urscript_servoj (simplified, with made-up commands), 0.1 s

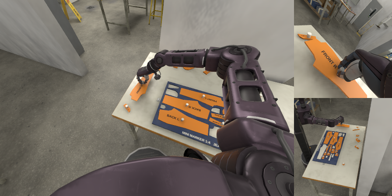R joints 88 35 -109 87 106 -35 -27, 535 -45 861, 0 0 -100, 36 93 0, 6, tips 13 28 104, 20 46 105, 6 47 106, -8 35 51, -18 33 47. Torso joints 637. Base. Camera 121 -11 1343, 53 -8 -85, -14 -99 0
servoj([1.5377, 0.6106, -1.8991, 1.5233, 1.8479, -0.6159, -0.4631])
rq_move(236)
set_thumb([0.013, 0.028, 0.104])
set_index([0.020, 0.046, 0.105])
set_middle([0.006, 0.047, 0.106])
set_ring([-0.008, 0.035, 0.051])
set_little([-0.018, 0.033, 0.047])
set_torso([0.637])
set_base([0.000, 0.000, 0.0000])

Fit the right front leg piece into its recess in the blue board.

servoj([1.7121, 0.8086, -2.0595, 1.8156, 1.6354, -0.5294, -0.0921])
rq_move(255)
set_thumb([0.013, 0.033, 0.103])
set_index([0.019, 0.045, 0.105])
set_middle([0.005, 0.044, 0.105])
